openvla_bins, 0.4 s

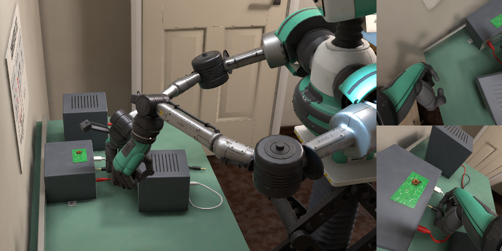R -237 135 1559, -18 92 34, -16 -37 92, 0, tips 18 35 106, 19 56 108, 6 45 64, -10 43 57, -22 41 52. L -123 142 1278, 27 76 58, 88 -45 17, 10, tips 17 -29 107, 17 -65 108, 7 -44 74, -10 -40 66, -21 -39 60. Base. Camera 1710, 5 -87 -49

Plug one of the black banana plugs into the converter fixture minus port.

121 128 126 128 128 129 0 128 128 128 128 128 128 128 128 128 128 128 128 128 128 128 128 128 128 128 128 128 29 128 128 128 128 128 128 128 128 128 128 128 128 128 128 128 128 128 128
